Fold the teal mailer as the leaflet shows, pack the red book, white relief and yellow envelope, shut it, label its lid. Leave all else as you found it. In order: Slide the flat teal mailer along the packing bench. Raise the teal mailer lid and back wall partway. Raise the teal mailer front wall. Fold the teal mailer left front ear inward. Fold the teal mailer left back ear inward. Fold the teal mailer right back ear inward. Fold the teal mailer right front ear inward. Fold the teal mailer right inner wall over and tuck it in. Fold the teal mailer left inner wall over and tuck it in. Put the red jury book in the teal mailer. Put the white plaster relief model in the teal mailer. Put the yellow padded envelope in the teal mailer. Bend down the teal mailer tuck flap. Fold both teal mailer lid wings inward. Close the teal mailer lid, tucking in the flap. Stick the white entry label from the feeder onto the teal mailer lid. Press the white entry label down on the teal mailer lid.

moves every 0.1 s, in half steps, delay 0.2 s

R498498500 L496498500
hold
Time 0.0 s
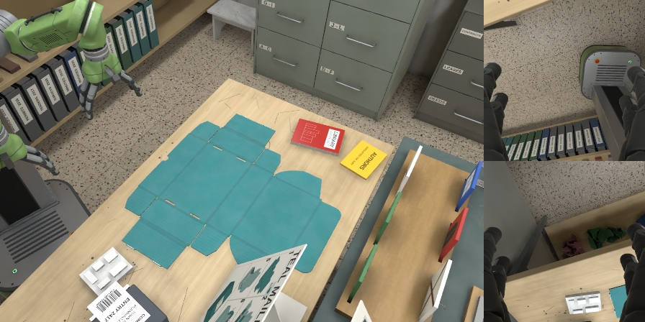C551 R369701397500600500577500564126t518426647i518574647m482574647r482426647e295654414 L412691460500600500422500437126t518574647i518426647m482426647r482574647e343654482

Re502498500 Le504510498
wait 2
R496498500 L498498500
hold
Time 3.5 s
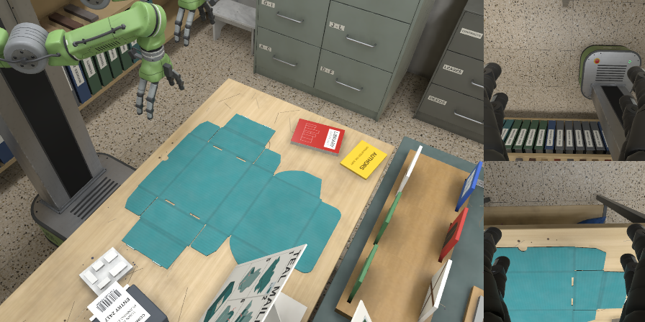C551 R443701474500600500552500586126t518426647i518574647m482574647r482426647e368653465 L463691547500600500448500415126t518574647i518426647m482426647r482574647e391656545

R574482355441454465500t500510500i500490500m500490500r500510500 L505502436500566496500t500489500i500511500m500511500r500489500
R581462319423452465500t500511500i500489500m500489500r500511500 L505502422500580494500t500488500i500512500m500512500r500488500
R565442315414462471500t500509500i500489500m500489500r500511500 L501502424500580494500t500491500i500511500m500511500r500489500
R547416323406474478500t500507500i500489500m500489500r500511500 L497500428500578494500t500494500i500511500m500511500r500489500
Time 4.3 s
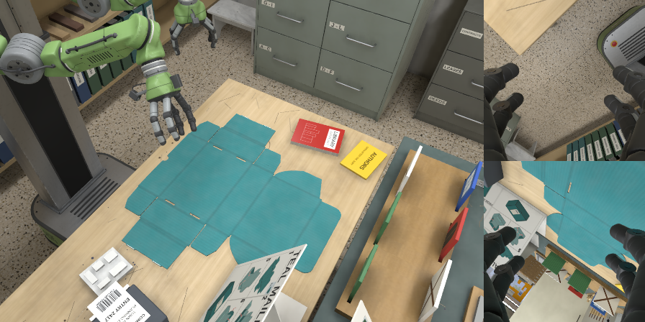C551 R464679416537559428525568569093t518444647i518553647m482553647r482448647e364659460 L464692524505600499401505486093t518557647i518448647m482448647r482552647e391660541

R505346448404494490500t500508500i500490500m500490500r500510500e494504496 L489500438502582492500t500492500i500505500m500505500r500496500e498506490
R508344482402490492500t500509500i500496500m500496500r500504500e492500496 L489500442502580492500t500491500i500505500m500505500r500495500e500506492
R510348514402486494500t500509500i500497500m500497500r500503500e492502494 L489500446502578492500t500491500i500504500m500504500r500496500e500506492
R517362550402482500500t500499500 L487500452504578492500t500502500i500502500m500502500r500498500e498506494
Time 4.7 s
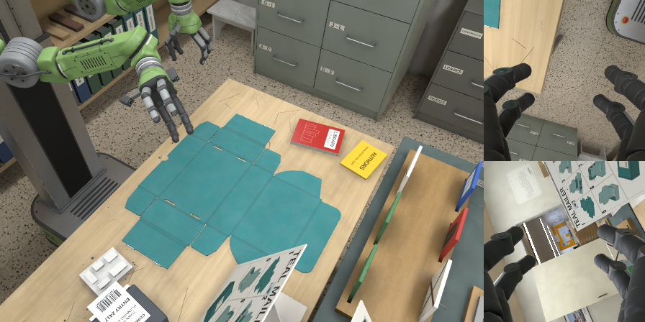C551 R466646400543498410528595512072t518452647i518540647m482540647r482460647e362660459 L462692510509599497410510543073t518547647i518458647m482458647r482542647e390661539

R523382580402480504500t500504499i500488498m500488498r500512498e496516494 L487498456504578490500t500495499i500513498m500513498r500487498e498504494
R530414600408476510500t500502500i500499500m500499500r500501500e498506494 L489500458506578490500t500498500i500501500m500501500r500499500e498508494
R538444609414474515500t500504500 L491498460506578488500t500495500r500501500
R544484615418474525500t500503500 L493498464506578488500
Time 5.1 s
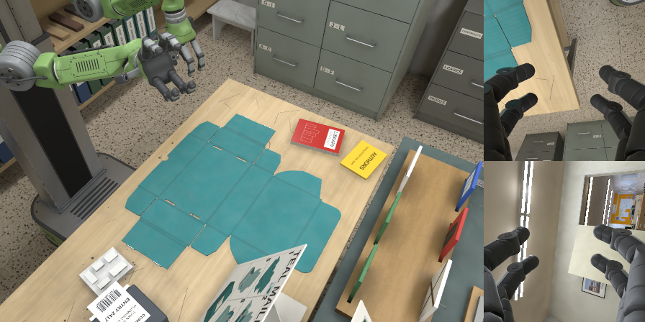C551 R471618413553444436530583452060t518458647i518534646m482534646r482466646e360661458 L460693500513599493448513584060t518541647i518466646m482466646r482534646e390663538

R548512609425478533500r500498500 L495498468508578486500
R547548571439490543500 L498498474508576486500
R544576527449506549500 L500498480510574486500
R538596487455518555500 L504498484510572484500
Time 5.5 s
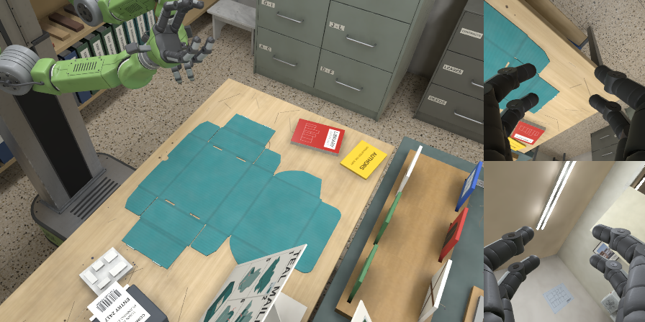C551 R481615436573434481526553419060t518461647i518537647m482537647r482462647e358665456 L459693493518598490503510599061t518539647i518462647m482462647r482538647e390667536

R531606463459526559500 L506498488510566484500
R521602458461528557500 L504498494506542490500
R511590460461524553500
R501580464461518549500
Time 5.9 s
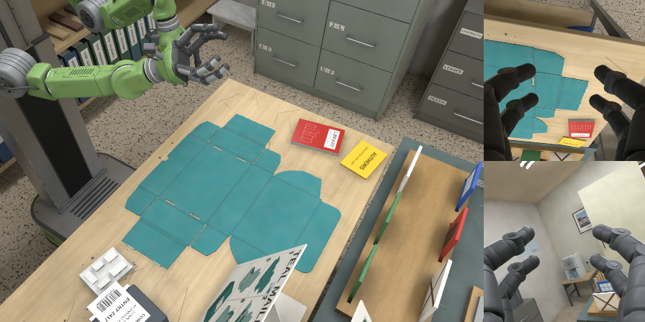C551 R490637433592463485496529404060t518462647i518538647m482538647r482462647e356665455 L461692489522597487550500587061t518539647i518462647m482462647r482538647e391671535

R495576466461514549500
R487574466457512551500
R481572466453508551500
R473570464453504553500 L498498500
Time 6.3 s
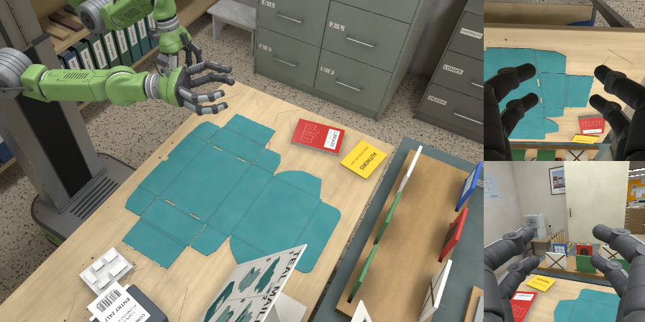C551 R491655425597492479479496402060t518462647i518538647m482538647r482462647e353662454 L461692489523596486552500585061t518539647i518462647m482462647r482538647e391671535

R467564465451500553500
R459558467447494555500
R451554469445490557500
R444546471441484559500
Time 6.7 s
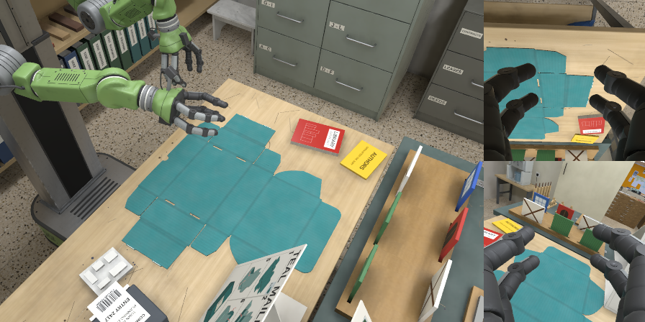C551 R485670417595520475487455412060t518462647i518538647m482538647r482462647e350660453 L461692489522596486552500586061t518539647i518462647m482462647r482538647e391671535

R436542471439476561500
R428536475441470563500
R422530479443464563500
R414524483443456563500
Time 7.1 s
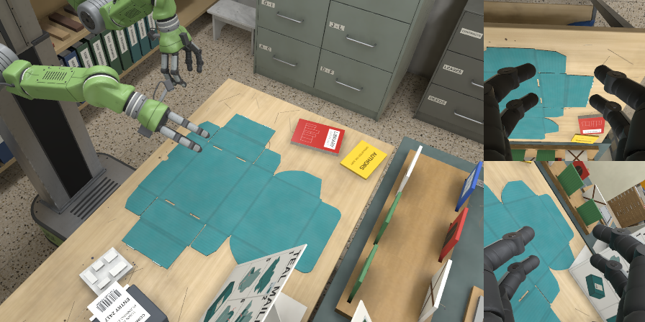C551 R473681411584548473524424440060t518462647i518538647m482538647r482462647e347658453 L461692489522596486552500586061t518539647i518462647m482462647r482538647e391671535

R408520486445448563500
R406516490451444561500
R404514494457440559500
R400512500461434559500
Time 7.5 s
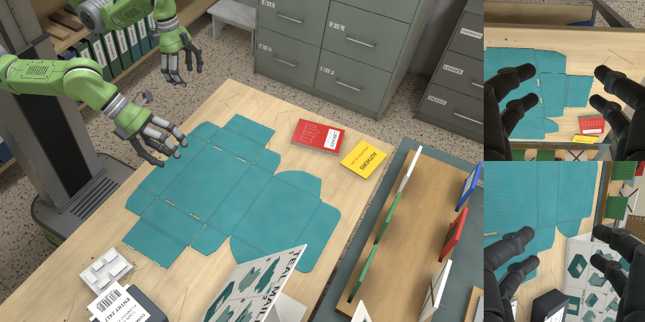C551 R454687408566571474570430488060t518462647i518538647m482538647r482462647e341654453 L461692489522596486552500586061t518539647i518462647m482462647r482538647e391671535

R396512504465428559500
R398510508471424556500
R402510510477424552500
R406510512483422548500
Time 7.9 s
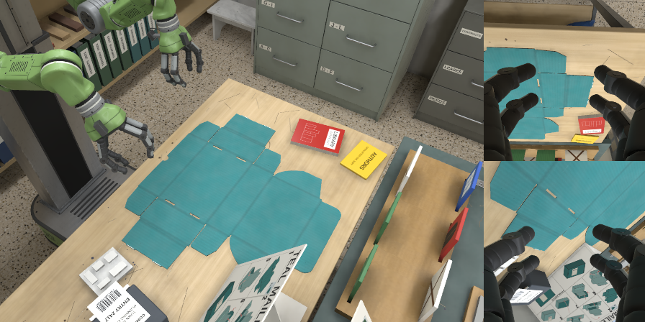C551 R432690408544587479584467543060t518462647i518538647m482538647r482462647e337655454 L461692489522596486552500586061t518539647i518462647m482462647r482538647e391671535

R414510513487426542500
R444506509494452526500
R478502504498480512500
hold
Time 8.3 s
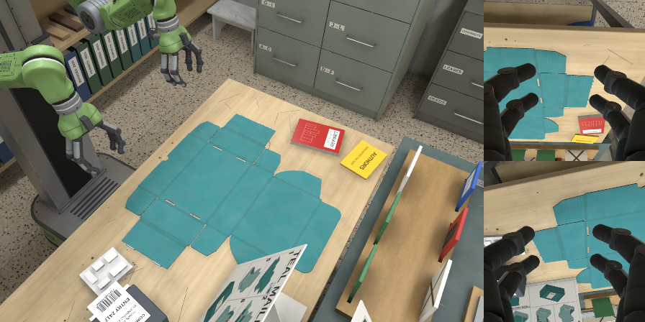C551 R413692410525596486555498584060t518462647i518538647m482538647r482462647e334656455 L461692489522596486552500586061t518539647i518462647m482462647r482538647e391671535

hold
hold
hold
L496498502
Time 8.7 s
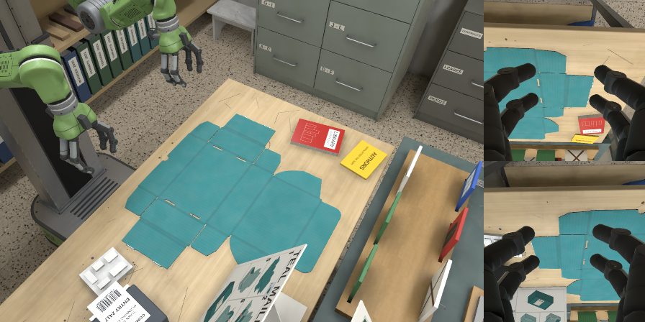C551 R412693410522597487551500586060t518462647i518538647m482538647r482462647e335656455 L461692489522596486552500586061t518539647i518462647m482462647r482538647e391671535

R496498502 L496498504
L496498502
hold
hold
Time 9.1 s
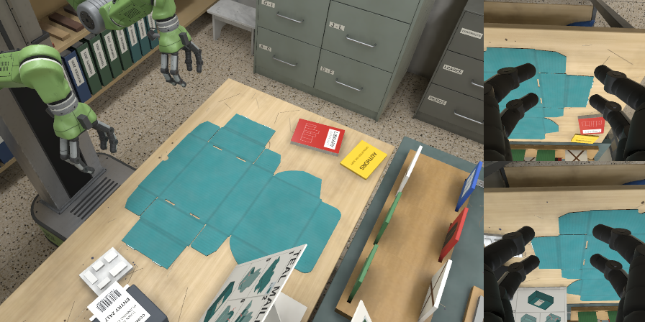C551 R412692410522597487552500586060t518462647i518538647m482538647r482462647e334656455 L460692490523596486552500586061t518539647i518462647m482462647r482538647e391671535

hold
R498504502e502508500 L498504502
R498516502e502524500 L498516502e502518500
R498532502e502538500 L498532502e502532498
R500540500e502544500 L500540500e502542498
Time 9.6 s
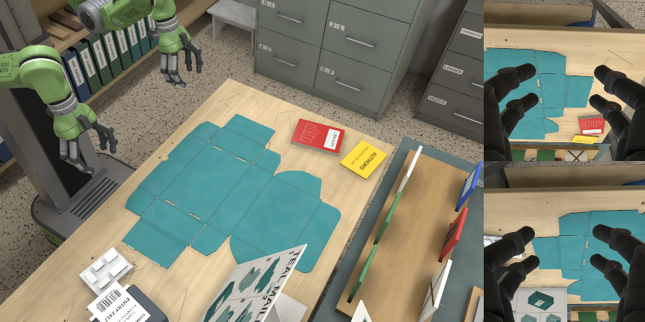C551 R412694411522597487552500586060t518462647i518538647m482538647r482462647e335658455 L460694489523596486552500586061t518539647i518462647m482462647r482538647e391672535

R500540500e500540500 L500540500e502540498
R498528502e500528500 L498528500e500528500
Le500512500
R498500502
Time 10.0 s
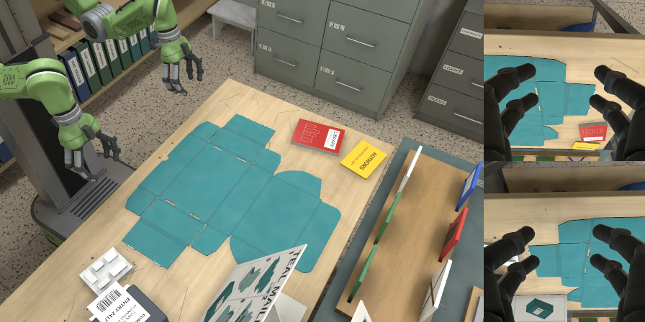C551 R412702410522597487552500586060t518462647i518538647m482538647r482462647e335666455 L461702489522597486552500586061t518539647i518462647m482462647r482538647e391680535

hold
hold
hold
R527508470498500496500t500504500i500496500m500496500r500504500e532520479 L540508487500500498500t500496500i500504500m500504500r500496500e500498500
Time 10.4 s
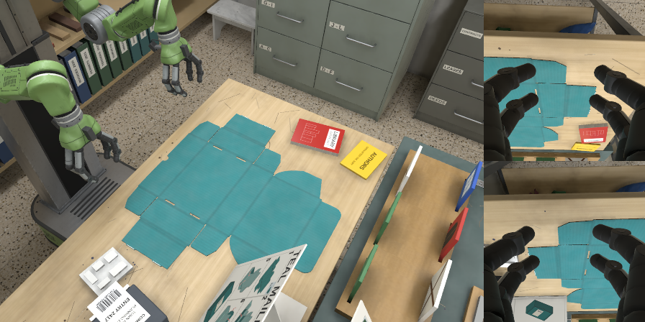C551 R412702411522597487552500586060t518462647i518538647m482538647r482462647e335666455 L460702489523596486552500586061t518539647i518462647m482462647r482538647e391680535

R559516439496502494500t500510500i500490500m500490500r500510500 L580516473498500494500t500490500i500510500m500510500r500491500
R577520423496502494500t500512500i500488500m500488500r500512500 L601520464496500494500t500488500i500512500m500512500r500488500
R577520423496500494500t500504499i500494499m500494499r500506499 L603520462496500492500t500496499i500506499m500506499r500494499
R575520423496500492500t500511497i500483495m500483495r500517495 L599522464496500492500t500488496i500517495m500517495r500482495
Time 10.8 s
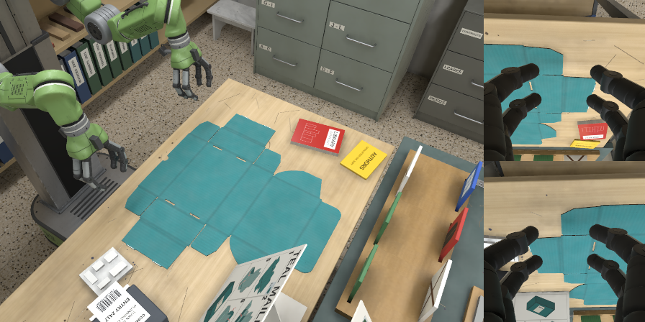C551 R422705401525596485552500585044t518470647i518530647m482530647r482470647e344669449 L473705485525596485552500585044t518530647i518470647m482470647r482531647e399679531

R571518425494500490500t500501500i500498500m500498500r500501500 L597518466494500490500t500497500i500503500m500503500r500497500
R569516427494500492500t500507499i500490498m500490498r500510498 L595516466494500490500t500493499i500509498m500509498r500492499
R569518427494500492500t500498502i500505502m500505502r500495502 L595516466496500490500t500503502i500495502m500495502r500505502
R573518425494502490500t500499501 L597520464496500490500
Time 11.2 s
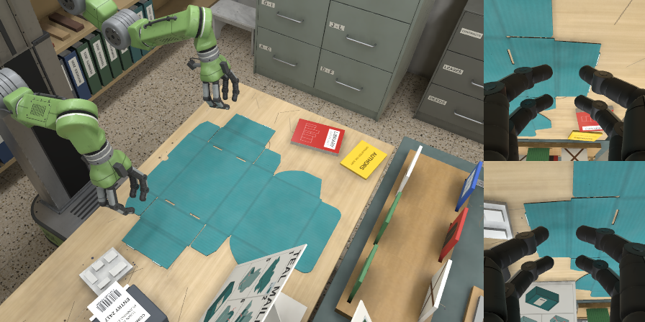C551 R438710385529594483552499585029t518476646i518521645m482521645r482479645e358668438 L495709477529594482552500585028t518523646i518479645m482479645r482521645e413677524

R575522427494502490500 L597522464494500490500t500503501
R575526431492500490500 L595526462494500490500
R575530435492500490500 L591530460494500490500
R577536441492500488500 L587536457494500488500
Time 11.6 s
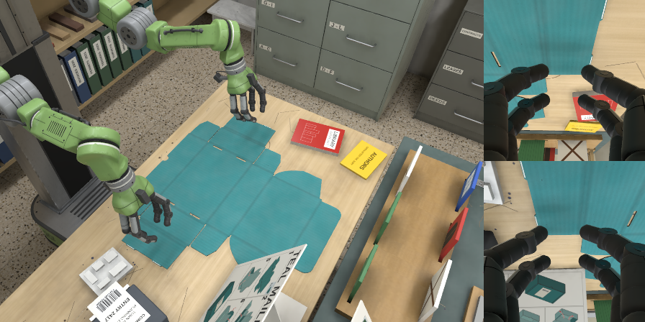C551 R454715369534592480552499585033t518475647i518525647m482525647r482475646e370664428 L515715469534592480552500585034t518525647i518475646m482475646r482524646e427671518

R573538451492500488500 L577538457492500488500
R546526471 L548524471494500490500
hold
R496498502
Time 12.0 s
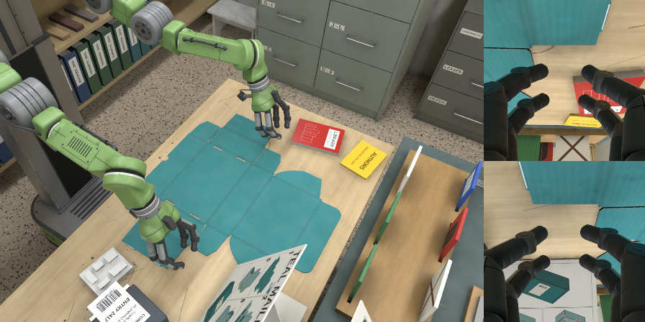C551 R469722359539589476552500585033t518475647i518525647m482525647r482475646e381657419 L531722460539589476552500585034t518525647i518475646m482475646r482525646e438663512

R494496504 L494494504
hold
R498504502 L498504500
R498520500 L500522500
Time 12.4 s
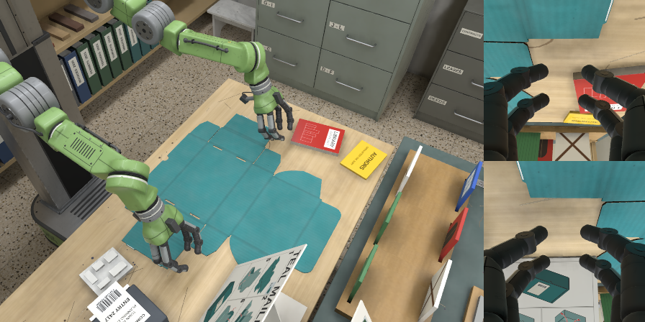C551 R469722359540588476552500585033t518475647i518525647m482525647r482475646e381658420 L531722461540588476552500585034t518525647i518475646m482475646r482525646e437663512

R498536500 L498536500
R496534500 L496534502
R496522504 L496520504
R494508514 L494510514
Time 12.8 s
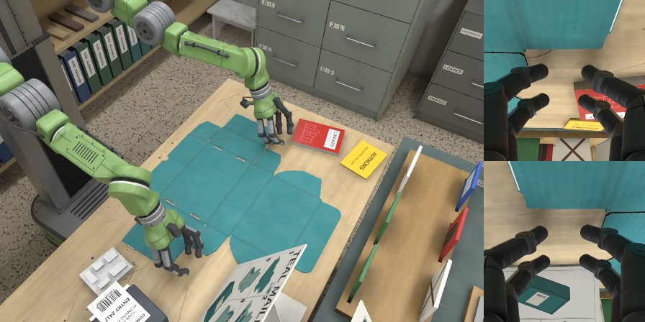C551 R469728358540589476552500585033t518475647i518525646m482525647r482475646e382659419 L531728460540588476552500585034t518525647i518475646m482475646r482525646e438664512

R490508528e500504506 L490508526e494524512
R483512540e480532528 L483510540502500502500
R471514550502500502500e467552537 L471512548
R451514553502500504500i500502501 L453512551504500504500
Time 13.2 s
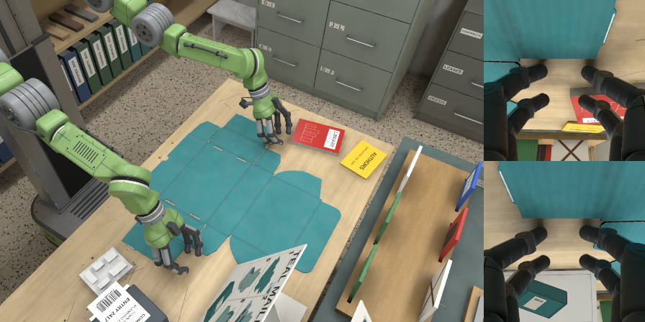C551 R468728362540588475552500585033t518475647i518523646m482525647r482475646e380661422 L530728464540588475552500585035t518525646i518474646m482475646r482525646e436668515

R437514551504500506500t501500500i500503501 L439512549i500501501e449554531
R429514549i500504501 L431512547504502504500e445560531
R429514547504500506500 L429512547504502506500e447550531
R429514547 L431512545504500506500
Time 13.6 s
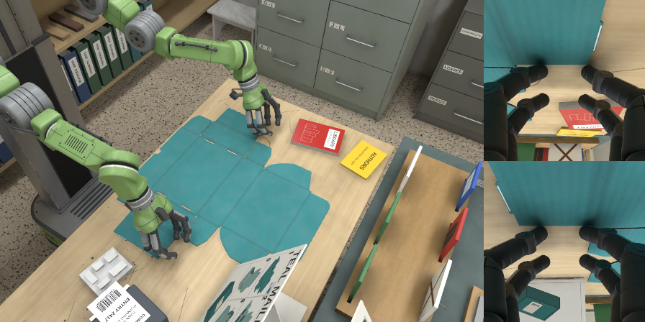C551 R457728372539589476552500585033t518475646i518524646m482525647r482475646e369672431 L519728474539589476552500585033t518525646i518476646m482475646r482525646e425679522

R431514547504500506500i500503501 L433512545504500506500
R431514547504500506500i500503502 L431512547504500506500t500501500i500498501
R435514545504500506500t501499501 L435512545i500497501
R455514531 L456512529504500504500
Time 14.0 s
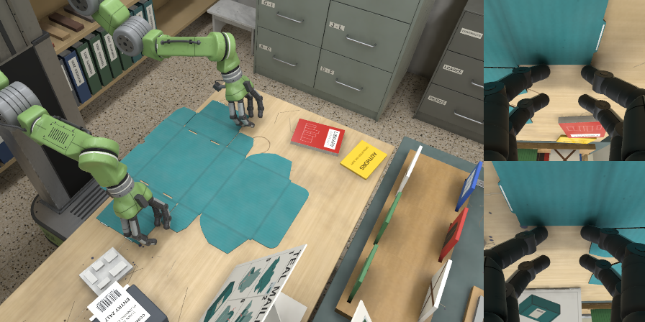C551 R444728381537590478553500585033t518476646i518525646m482525647r482475646e357677439 L506728483536590477552500585032t518525646i518477646m482475646r482525646e414686528

Rt500499501 Li500496501
hold
Rt500498500 Lt501500501i500495502
R496510504t500496500i500505501m500503500r500498500 L498506500t501504501i500491502m500496500r500504500
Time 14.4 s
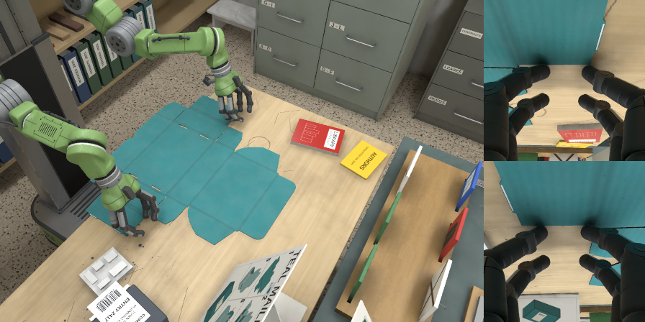C551 R438728385536591478553500585034t519476647i518525647m482525647r482475646e353679442 L501728487535591478552500585032t518525646i518477646m482475646r482525646e410688530

R500488510t500489500i500511501m500508500r500492500 L506486494496498504500t501511501i500484502m500491501r500509501
R502462522498500500500t500482500i500520500m500513500r500487500 L516464484486496508500t501519500i500476501m500486500r500514500
R501446556496500494500t500482500i500522499m500516500r500483500 L530454475470490517500t500520499i500478499m500483500r500517500
R490452594494500490500t500487500i500514499m500515500r500485500 L532466473454484525500i500487499m500485500r500516500
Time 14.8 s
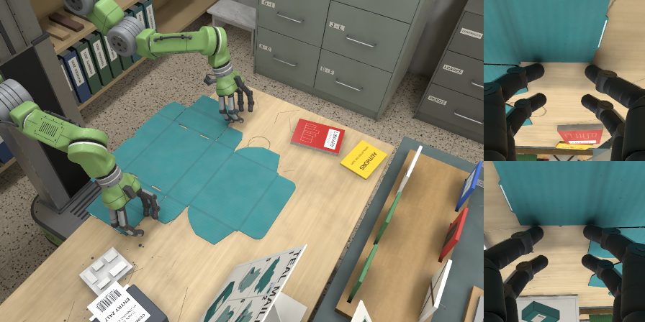C551 R439725387535591478553500585054t519465647i518535648m482532647r482468647e353678443 L503725485533591476551505586057t519536647i518463648m482467647r482532647e413686529

R480470614492500490500t500494500i500506499r500490500 L533472469446480529500t499506500i500496499m500490500
R476484616492500488500t500499500i500501500 L533476469445480531500r500505500
R472500614494500488500 L535478465445482531500
R468510613494500488500 L535482463447482531500
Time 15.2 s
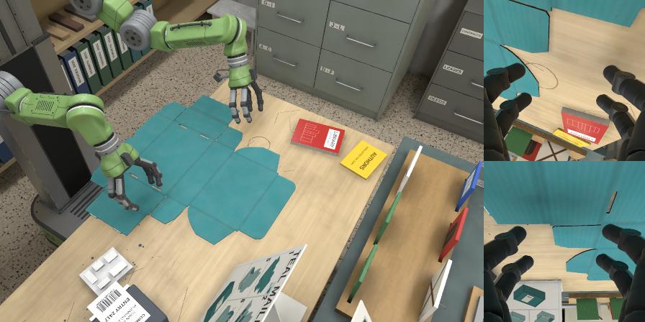C551 R436718408542587473553501585079t519453647i518548647m482546647r482454647e341680454 L510719477520583448535543583081t518548647i518452647m482453647r482547647e424680531

R466514613494498486500i500499500m500501500 L535482463447480531500
R464514613494498486500 L535480463445480531500
R464514611494500486500 L533480463445480531500
R468516605494500488500 L531484465450480527500
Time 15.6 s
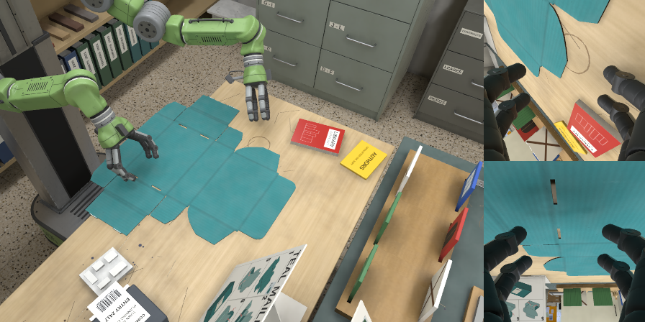C551 R430720431550581469553500585078t519453647i518547647m482547647r482454647e323682460 L517715469511561422511577562081t518548647i518452646m482452647r482548647e434674533

R477530572496498492500 L518502472468488517500
R489542534498498494500 L504518480486496506500
R492538510494500488500 L496526482
R492522506488500478500 L494524482
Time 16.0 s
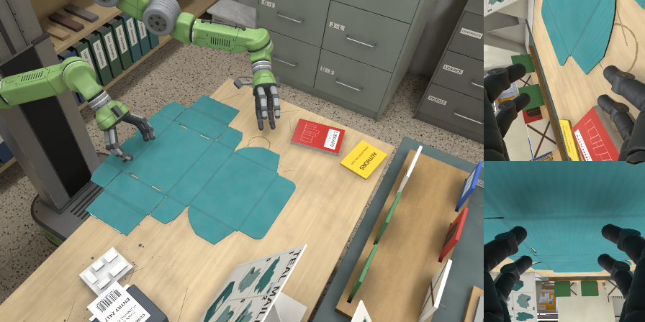C551 R426726447555576466553500585078t519453647i518547647m482547647r482453647e315683459 L522714463511542410495591542081t518548647i518452646m482452647r482548647e441670533

R488516504484500474500 L494514488
R488514504484500476500 L492504490502502500500
R492508502490500484500 L475500470502506500500
L457498445500510500500
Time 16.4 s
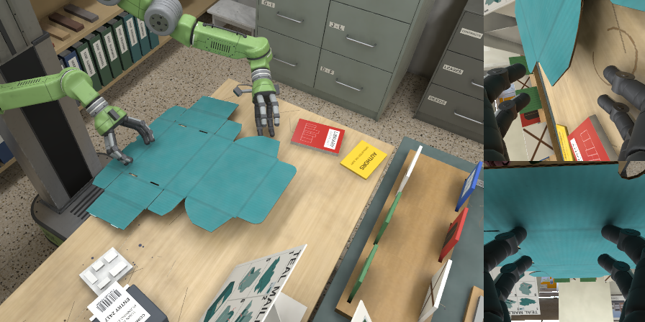C551 R425729448566562459553500585078t519453647i518547646m482547647r482453647e308685456 L521718460511543410495591542081t518548647i518452646m482452647r482548647e442669531

Ri500501500 L447500431500510500500
R500502496500500502500 L449498433500510500500t500496500i500503500m500502500r500497500
R502492494504500512500 L465502459t500491500i500509500m500508500r500492500
R510482492510500518500 L486502486t500488500i500512500m500511500r500488500
